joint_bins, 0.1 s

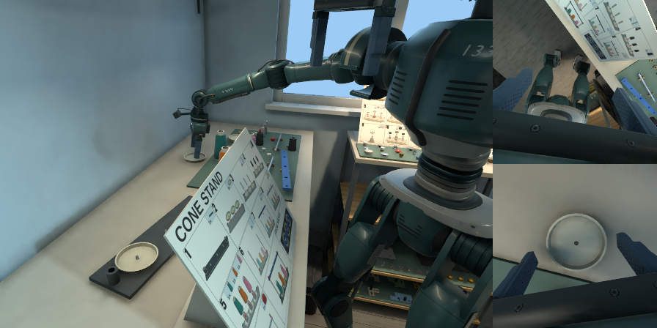R joints 52 72 -70 44 -82 62 -23, 409 -687 860, 16 -3 -99, -17 -99 0, 108. L joints 127 14 -89 93 -53 97 -98, 352 -9 1257, 0 0 -100, 0 -100 0, 110. Torso joints 456. Base. Camera 689 350 1295, -40 -81 -42, -90 43 3

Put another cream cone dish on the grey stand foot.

126 124 128 122 129 126 125 251 128 128 128 128 128 128 128 255 128 128 128 128
